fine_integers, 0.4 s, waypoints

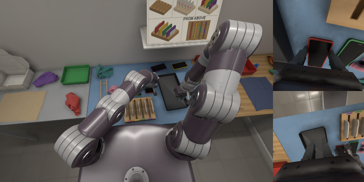R 336 -291 982, 1 0 -100, -7 100 0, 25. L 523 -134 815, 27 2 -96, -7 100 0, 70. Base. Head -3 60. Camera 9 -6 1673, 50 -2 -87, -5 -100 0
33561,-29098,98187,-1135,31309,49,2484,52326,-13449,81530,-937,28712,123,7043,0,0,0,-510,10507

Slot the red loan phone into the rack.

33579,-29104,98184,-913,31348,4,2484,52287,-13456,83905,-854,28619,190,5582,28,0,0,-525,10482
